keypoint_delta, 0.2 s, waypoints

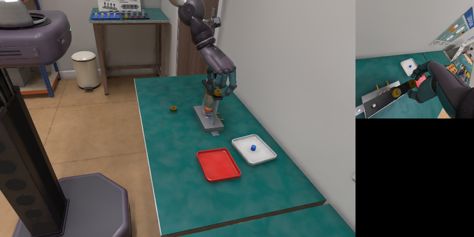R 143 329 610, 0 100 0, 78 0 -62, 33, tips 15 23 124, 24 71 125, 7 70 125, -10 41 64, -22 40 58. Base. Camera 485, 3 59 81, 100 -5 0

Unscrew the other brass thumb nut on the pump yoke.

R501496499514499518486499483t500500500i500500500m500500500r500500501l500500501 B500500500
